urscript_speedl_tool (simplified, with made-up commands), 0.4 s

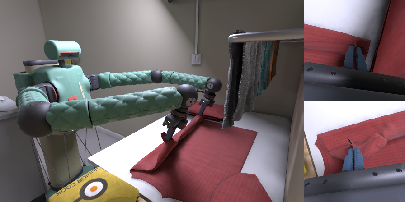R 58 361 660, -29 93 24, 63 0 77, 4. L 306 411 1050, -28 93 24, 64 0 77, 6. Base. Camera 1285, -1 29 96, 100 4 0

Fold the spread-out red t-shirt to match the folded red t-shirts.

right: speedl(in_tool([-0.126, 0.001, 0.044, 0.02, 0.16, 0.01]), a=5)
right: rq_move(255)
left: speedl(in_tool([-0.062, 0.002, 0.020, 0.00, 0.17, 0.00]), a=5)
left: rq_move(238)
set_base([0.000, 0.000, 0.000])
